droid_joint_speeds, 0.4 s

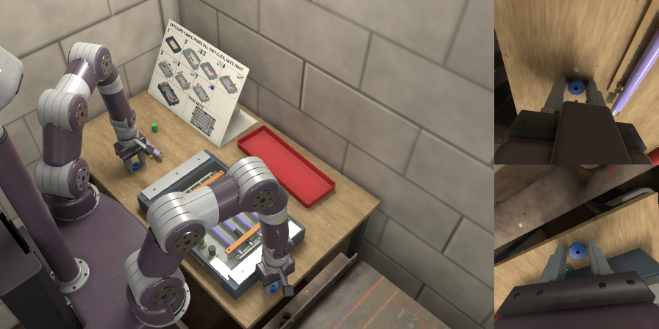R joints 15 26 45 101 0 7 -91, 354 -265 10, 0 0 -100, -97 24 0, 40. L joints 33 32 37 102 1 9 56, 331 367 9, 0 0 -100, 100 1 0, 40. Torso joints 769. Base. Camera -128 -682 1241, 45 48 -75, 73 -68 -1

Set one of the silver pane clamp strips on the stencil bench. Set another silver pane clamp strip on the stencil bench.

[-0.02, -0.40, -0.16, 0.26, 0.00, 0.30, 0.03, 0.58, -0.04, -0.42, -0.14, 0.26, -0.02, 0.31, 0.00, 0.58, 0.000, 0.000, 0.000, 0.000]
